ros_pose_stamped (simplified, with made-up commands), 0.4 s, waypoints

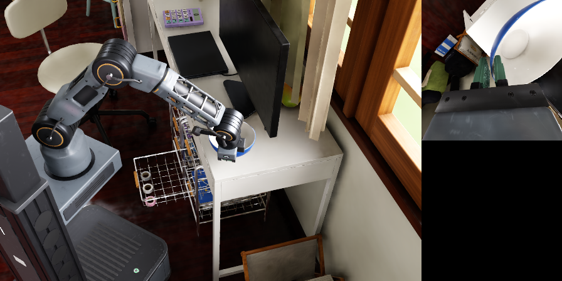R 306 -440 865, 28 11 -95, 90 33 30, 13. Camera -553 -879 1911, 60 35 -71, 50 -86 0
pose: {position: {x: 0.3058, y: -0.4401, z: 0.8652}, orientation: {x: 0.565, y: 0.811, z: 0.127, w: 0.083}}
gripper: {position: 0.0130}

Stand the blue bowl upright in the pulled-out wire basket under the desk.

pose: {position: {x: 0.3558, y: -0.3134, z: 0.8656}, orientation: {x: 0.490, y: 0.857, z: 0.143, w: 0.069}}
gripper: {position: 0.0004}
